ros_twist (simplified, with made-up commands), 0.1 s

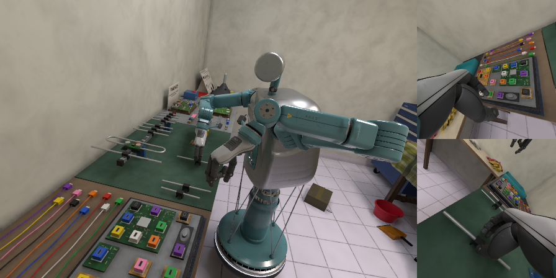R 414 37 824, 0 0 -100, 24 97 0, 27, tips 15 26 125, 23 68 126, 7 67 126. L 385 471 1016, 0 0 -100, -86 -50 0, 21, tips 15 -22 124, 15 -72 125, 7 -43 74. Base. Camera 490 955 1376, -11 -89 -44, -99 5 14

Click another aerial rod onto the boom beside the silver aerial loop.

right_twist: {linear: {x: 0.008, y: 0.001, z: -0.046}, angular: {x: 0.00, y: 0.00, z: 0.00}}
right_gripper: {position: 0.026}
right_thumb: {thumb_x: 0.000, thumb_y: 0.000, thumb_z: 0.000}
right_index: {index_x: 0.000, index_y: 0.000, index_z: 0.000}
right_middle: {middle_x: 0.000, middle_y: 0.000, middle_z: 0.000}
left_twist: {linear: {x: 0.000, y: 0.000, z: 0.000}, angular: {x: 0.00, y: 0.00, z: 0.00}}
left_gripper: {position: 0.021}
left_thumb: {thumb_x: 0.000, thumb_y: 0.000, thumb_z: 0.000}
left_index: {index_x: 0.000, index_y: 0.000, index_z: 0.000}
left_middle: {middle_x: 0.000, middle_y: 0.000, middle_z: 0.000}
cmd_vel: {linear: {x: 0.000, y: 0.000}, angular: {z: 0.00}}
